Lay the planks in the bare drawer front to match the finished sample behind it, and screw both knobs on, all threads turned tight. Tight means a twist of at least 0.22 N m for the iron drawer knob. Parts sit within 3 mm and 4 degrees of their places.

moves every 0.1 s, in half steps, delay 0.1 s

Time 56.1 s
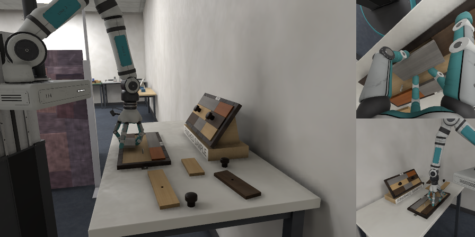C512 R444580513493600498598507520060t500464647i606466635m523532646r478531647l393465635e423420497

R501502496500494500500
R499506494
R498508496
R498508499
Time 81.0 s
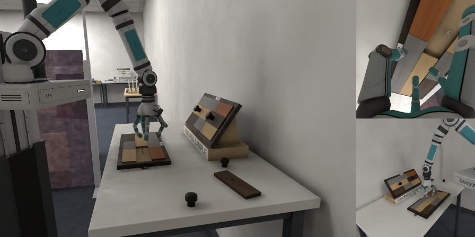C512 R469574514500600500407500536069t500458647i613463629m525534647r475534647l389464630e426420492

R561500416500560500500t500499500m501501500r499501500l496499496
R560500415500560500500t500499500l496499496
R561498416498560499500m501501500r499501500
R563496417498560499500l497499497
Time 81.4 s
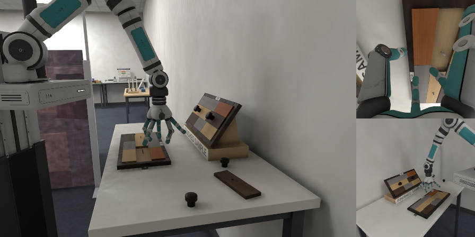C512 R482574496499600501432499573071t500456647i613463629m526535647r474535647l389464631e433422482

R563498417498560499500l498499498
R565498418498560499500
R565498421498560499500t500499500m500501500l497499497
R567498422500562500500
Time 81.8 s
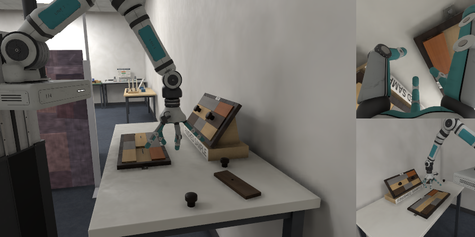C512 R497574479500600500471500596073t500456647i613463629m526536647r474536647l389464631e439426472

R568498420500562500500
R570498421498560499500
R568498423498560499500
R570498424498560499500
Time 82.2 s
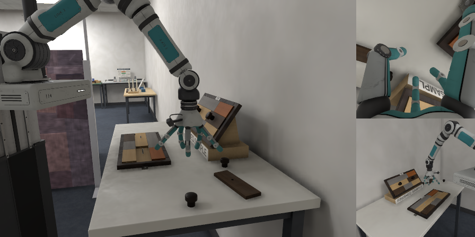C512 R512574462499600500517500599074t500455647i613463629m526536647r474536647l388464630e444433463

R570498424498560499500
R570498424499560497500
R570498424501560498500
R568498423501560498500
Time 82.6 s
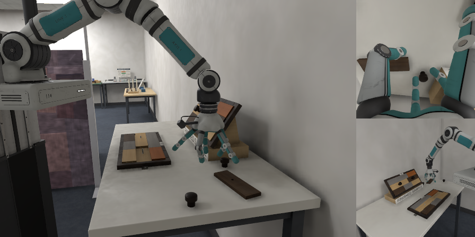C512 R527574446500600500559500581074t500455647i613463629m526536647r474536647l388464630e450442455

R568500423498560499500
R566504426498556499500
R560510436498550499500
R536522461499532497500
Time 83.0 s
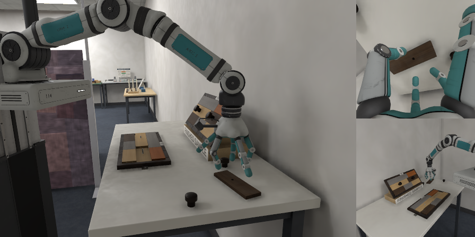C512 R542575430499600500587501549074t500455647i613463629m526536647r474536647l388464630e455458447

R512530486499512497500
R499520497
hold
hold
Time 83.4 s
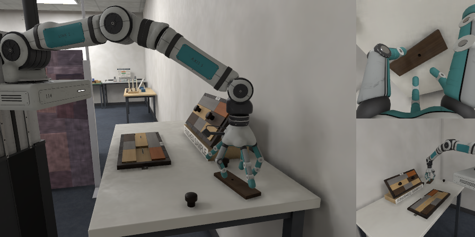C512 R546580426500600500592500540074t500455647i613463629m526536647r474536647l388464630e457468444

hold
hold
R496518499
R496538499
R496540499
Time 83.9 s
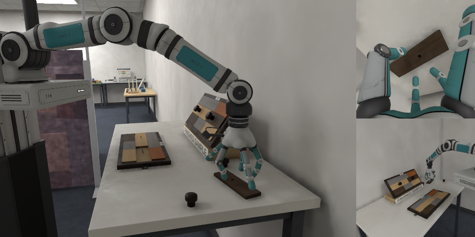C512 R545582427500600500592500540074t500455647i613463629m526536647r474536647l388464630e458469444

R497528498
R497514498
hold
hold
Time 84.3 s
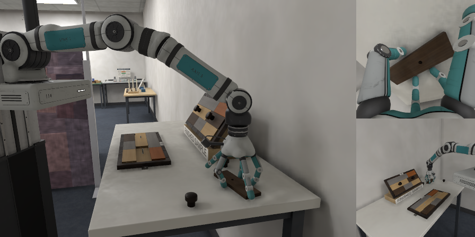C512 R545588426500600500592500540073t500455647i613463629m526536646r474536647l388464630e458474444

Rt500502500m499499500r501499500l499499499
Rt500505500m497496500r503496500
hold
Rt500505500r503496500l499500499
Rt500505500m497496500r503496500
Rt500505500r503496500
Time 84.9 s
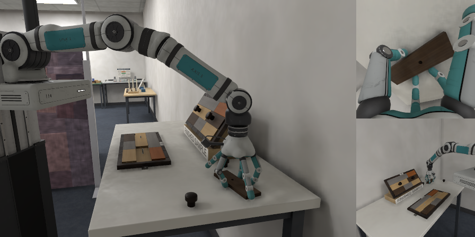C512 R545588426500600500592500540065t500460647i613463629m524533646r477532647l388463630e458474444

Rt500505500m497496500r503496500
R497500501t500501500m497496500r500499500
Rt500502499m500499500r501498499
Rt500503499i497501503l500500499
Ri496502504l501500501
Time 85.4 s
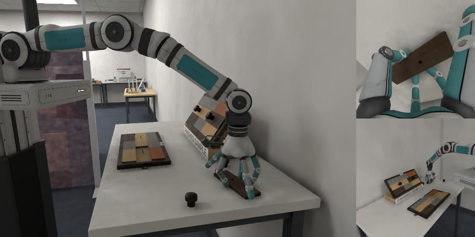C512 R545588426500600500592500540059t500462647i613463629m522530647r478530647l389464631e458474444

hold
Ri498501502
Ri499500501l500501500
hold
R498496499
R497480501m500499500l502500501
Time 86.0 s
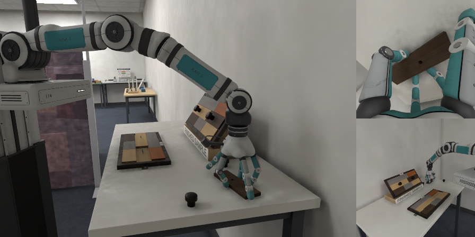C512 R545588426500600500592500540059t500463647i609465633m522530646r478530646l391465633e458474444

R496456502l503500502
R483434510500502500500
R467428521
R441450542500504500500
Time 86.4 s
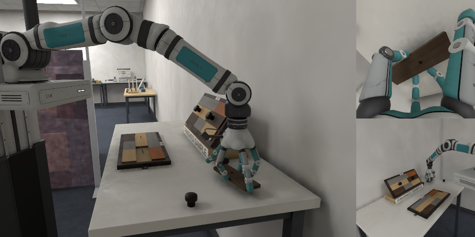C512 R544580427500600500592500540059t500463647i609465633m522531647r478530646l394465634e457466445

R419478559502506501500
R408494566502508501500
R408498566500508500500
R407498567500506500500
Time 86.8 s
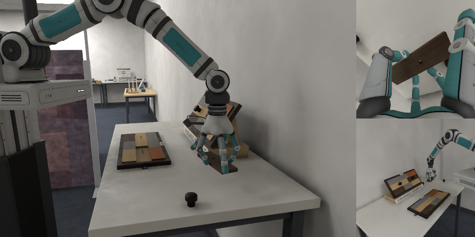C512 R529574439501600500593499536059t500463647i609465633m522531647r478530646l394465635e451445450

R407498567501506503500
R408498566501506503500
R408498566502506501500
R408498566502506501500
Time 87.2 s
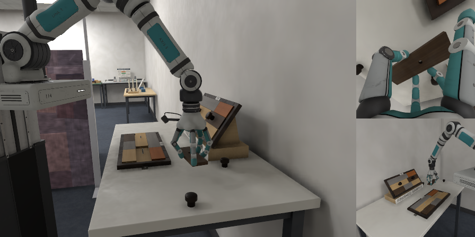C512 R509574454500600499595500531059t500463647i609465633m522531647r478530646l394465635e444432458

R408498566502506501500
R408498566502506501500
R409498564500508500500
R409498564500508500500
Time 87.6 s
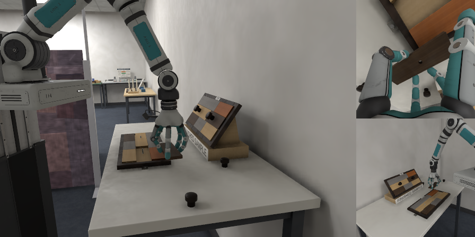C512 R490574468500600500596500527059t500463647i609465633m522531647r478530646l394465635e437423465

R408498566502506501500
R412498564502506501500
R422502556502506501500
R448514535
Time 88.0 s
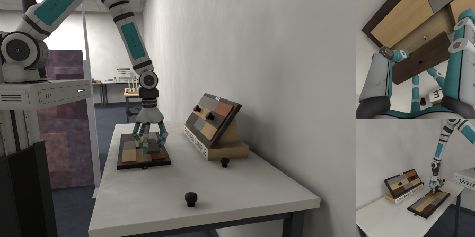C512 R471574483501600499598500521059t500463647i609465633m522531647r478530646l394465635e430418474

R473524515
R491518503
hold
hold
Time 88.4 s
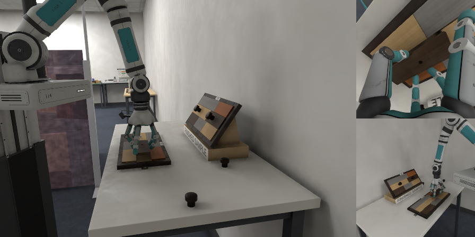C512 R463578488500600500598500520059t500463647i609465633m522531647r478530646l394465635e430419478

R498498499
hold
R498500499
R498502499
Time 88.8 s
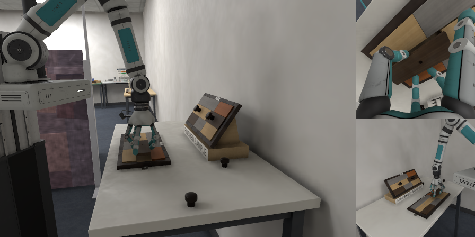C512 R464578488500600500598500520059t500463647i609465633m522531647r478530646l394465635e430419478

R498506499
R498510499
R498510499
R498510499
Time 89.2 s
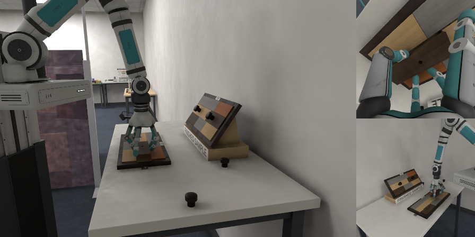C512 R464579488500600500598500520059t500463647i609465633m522531647r478530646l394465635e431420479

R497508498
R497506498
hold
hold
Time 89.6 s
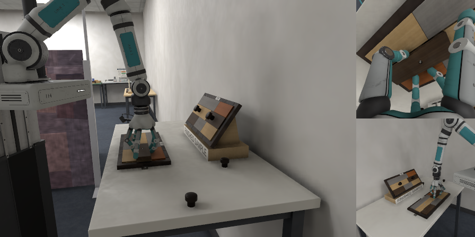C512 R464581488500600500598500520059t500463647i609465633m522531647r478530646l394465635e433422479

R498498499
hold
Rt500502499r500498500
Rt500501500m500499500r500499500
Rt500499500m500501500r500501500
Rm501501500r500501500
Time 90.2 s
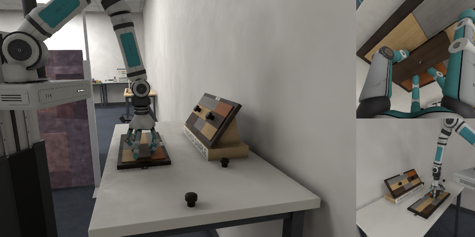C512 R464582488500600500598500520060t500463647i609465633m522531647r478531647l394465635e433422479

Rt500499500r499501500
Rt500498500i501500499m502502500r498502500l499500499
Rt500497500i502499498m501501500l496499497
Rt500498500i503499497r499501500l495498496
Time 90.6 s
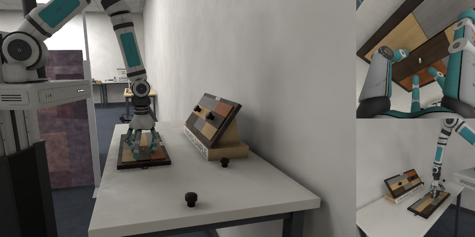C512 R464582488500600500598500520063t500461647i609465633m523532647r477532647l394465635e433422479

Rl495498496
Rl497499497
Ri504499496
hold
Rl497499497
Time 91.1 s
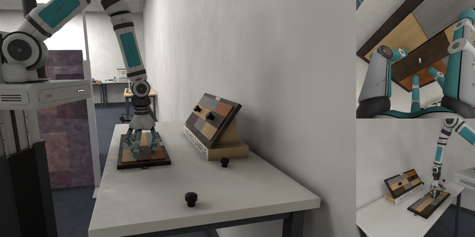C512 R464582488500600500598500520065t500459647i609465633m523533647r477533647l389464631e433422479

R498496499i502499498
R497480498
R497464498
R497458498i504499496
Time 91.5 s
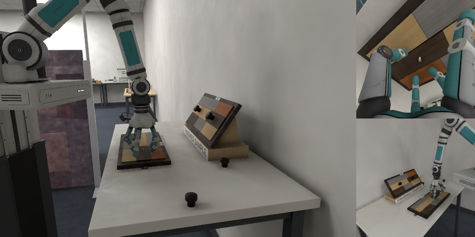C512 R463579488500600500598500520065t500459647i609465633m523533647r477533647l389464631e432421479

R498462499
R498476499
Ri502499498
hold
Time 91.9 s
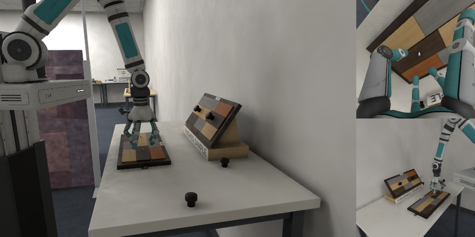C512 R463573488500600500598500520065t500459647i609465632m523533647r477533647l389464631e426416477

hold
Ri504499497
Rt500493502i500500499m504506502r495506502l501501501
Rt500479504i491503506m514519504r486519504l510504508
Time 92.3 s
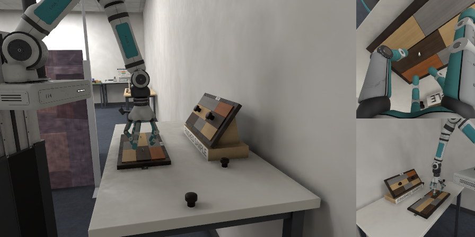C512 R464573488500600500598500520065t500459647i610464632m524533647r477533647l389464631e427416477

Rt500463502i481506512m523532502r477532502l520507513
Rt500460498i479507513m525533498r476533498l522507513
Ri484505509m517524495r483523495
Rt500484496i491503505m509512496r491512496
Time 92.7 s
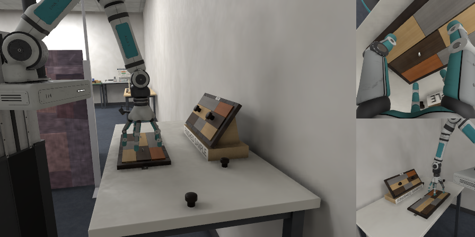C512 R463573488500600500598500520146t500419649i592470643m547565649r453565649l410471645e427416477

hold
hold
Rt500501500
R499496497t500504500i498501500m499498500r501498500l502501500
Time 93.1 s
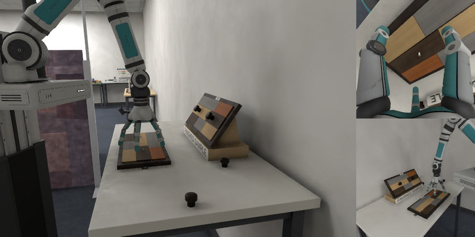C512 R463573488500600500598500520158t500409646i586472647m553573647r447573646l414472647e427416477

R506482494500498500500t500507500i495502500m497496500r503495500l506502500
R518470491500496500500t500509500i492503500m495493500r505493500l508503500
R549478477500494500500t500510500i490503500m494492500r506492500l509503500
R579492464500490500500t500509500i490503500m494491500r506492500l510503500
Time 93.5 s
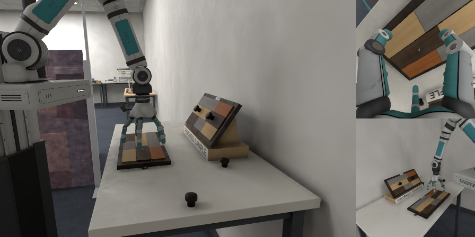C512 R467569487500600500598500522149t500418647i579474647m549567647r451567647l421475647e425414476

R597498456500486500500t500507500i490503500m494491500r506492500l510503500
R601498454500486500500t500505500i490503500m494491500r507491500l510503500
R601498454498486499500t500505500i490503500m493491500r507491500l510503500
R599498453498486499500t500506500i490503500m493491500r507491500l510503500
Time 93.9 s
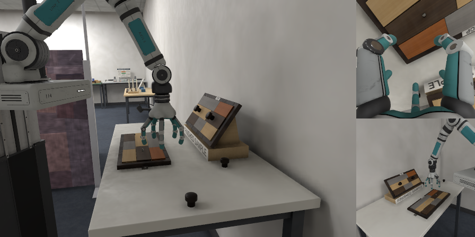C512 R488569477499600500595501531126t500427647i567478647m541556647r459556647l433478647e432419471

R599498453499486497500t500507500i490503500m493491500r507491500l510503500
R601498454501486498500t500508500i490504500m493491500r507491500l510503500
R601498454500486500500t500508500i489504500m493491500r507490500l510503500
R601498454498486499500t500509500i489504500m493490500r507490500l511504500
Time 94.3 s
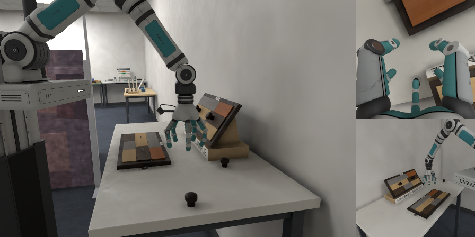C512 R510569468499600501591501541102t500436647i555482647m533545647r467546647l445482647e441428465

R601498454499486497500t500509500i489503500m493490500r507490500l511504500
R598498455499486497500t500509500i489503500m493490500r507490500l511504500
R594498457499486497500t500509500i489504500m493491500r507491500l511504500
R587498460499488497500t500510500i494502500m497495500r503495500l506502500
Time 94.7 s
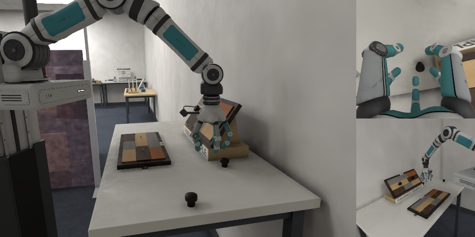C512 R532569458499600500586501551076t500447647i542486647m525534647r475534647l457486647e450442460

R566498470501492498500t500511500i494502500m497496500r503496500l506502500
R543496479500494500500t500511500l505501500
R519496489t500501499i496501499m498497499r502497499l504501499
Rt500501500i495502499m497497499r502497499l505502499
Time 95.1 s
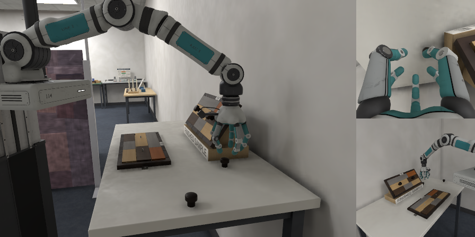C512 R545569452499600500583501556060t500460647i536489647m521529647r479529647l465489647e456455457

R498498499499500497500t500503500i499500500m500500499r500500499l501500500
Rm501501500r499501500
Rt500505500
R497500501t500502499i494502498m497495499r503496499l506502498
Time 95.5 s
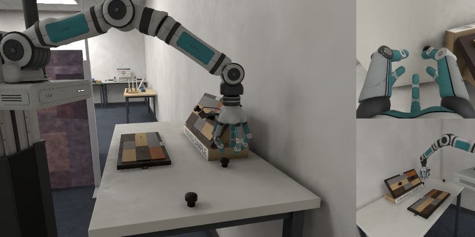C512 R545569452500600500583500556057t500462647i534489647m521529646r479529646l467489647e456456457

R494510513t500502500i499501500m499499501r501499501l501501500
R489522527t500502500i497501499m499499500r501499500l503501499
R487530537t500505499i495502498m497497498r503496498l506502498
R487534537t500501500i498500500m499498500r501498500l502501500
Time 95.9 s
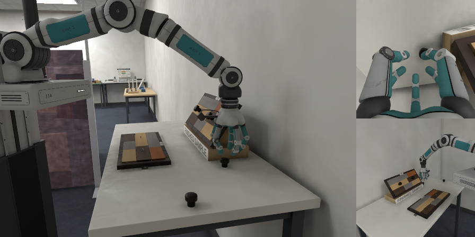C512 R544572456500600500583500556052t500465646i531490646m519527646r480527646l469490646e456457459

R490540529t500504500i499500501m499498501r501498501l501500501
R493544517t500501500i499500500m499499500r501499500l501500500
R496538507t500500501i501500501m500500501r500501501l499500501
R497526501t500499500r500501500
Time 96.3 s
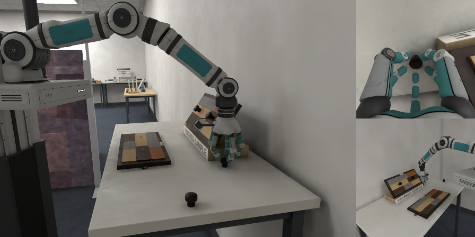C512 R543582462500600500583500556046t500468646i528491646m518524646r482525646l472491646e458461462

R497514498t500503499i496501499m497496499r502497499l504501499
Rt500501500i500500501m500499500r500499500l500499500
Rt500502500i497501499m498497499r501498499l503501499
Rt500504499i494502498m496495498r504495498l506502498
Rt500502500i498501500m499499500r501499500l502501500
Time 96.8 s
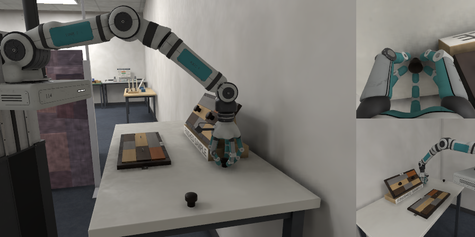C512 R543585462500600500583500556043t500469646i528491646m517523646r483524646l473491646e458464462

Rt500504501i497501501m498498501r501498501l502501501
Rm499499502r500499502l501501502
Rt500504501i496501501m498497501r501498501l503501501
Rt500505500i495502500m497496500r503497500l505501500
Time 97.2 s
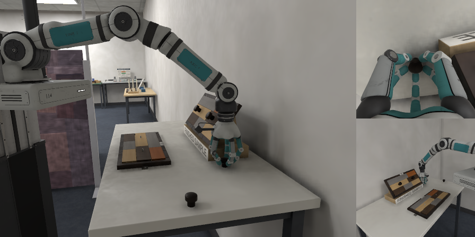C512 R543585462500600500583500556036t500473647i524492647m515520647r484521646l476492646e458464462

Rt500506500i495502500m497495500r503496500l505502500
Rt500506499i499500499m499499499r503496500l501500499
Rt500501499i500500499r501498500
Rt500505497i493502496m496494496r503496497l507502496
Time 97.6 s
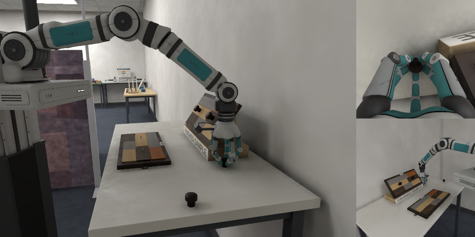C512 R543584462500600500583500556030t500477648i522493647m513519648r487519647l478493647e458464462

Rt500508496i488504495m493489495r506492495l512503495
Rm493490495r505493495
Rr505493496l510503496
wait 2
R498476499
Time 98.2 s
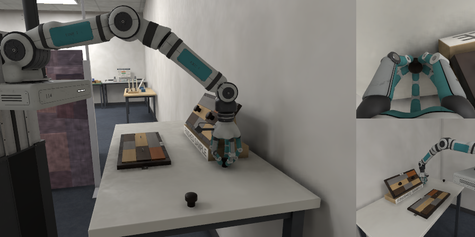C512 R543585462500600500583500556029t500478647i521493647m513518647r487518646l479493647e458464462

R498456496
R501440477
R502440458500498500500
R488448461500486500500t500508496m493490494r506492495l511503495
